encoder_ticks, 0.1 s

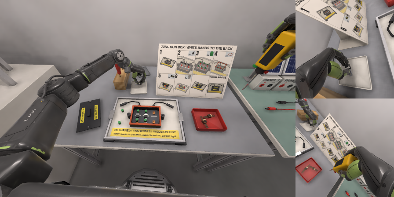R joints 120 70 -78 90 99 -93 5, 455 -379 331, 0 0 -100, 94 34 0, 36, tips 17 21 124, 21 72 126, 4 72 125, -13 67 121, -28 67 109. L joints 78 23 -75 55 96 -59 -35, 645 92 31, 2 -3 -100, -51 86 -4, 16, tips 15 -31 124, 24 -62 126, 6 -62 125, -10 -41 58, -21 -41 52. Torso joints 393. Base. Head 4 48. Camera 102 3 480, 66 4 -75, 7 -100 0
3409,2839,1163,3076,3175,994,2108,36,17,21,124,21,72,126,4,72,125,-13,67,121,-28,67,109,2941,2312,1198,2672,3143,1379,1648,16,15,-31,124,24,-62,126,6,-62,125,-10,-41,58,-21,-41,52,393,0,0,2048,2091,2598

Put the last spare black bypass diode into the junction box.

3409,2839,1163,3076,3175,993,2108,21,18,55,112,21,52,120,4,61,122,-12,63,120,-28,67,109,2957,2311,1223,2683,3200,1293,1532,1,15,-36,123,24,-60,125,6,-59,124,-10,-42,58,-21,-41,53,393,0,0,2048,2092,2598
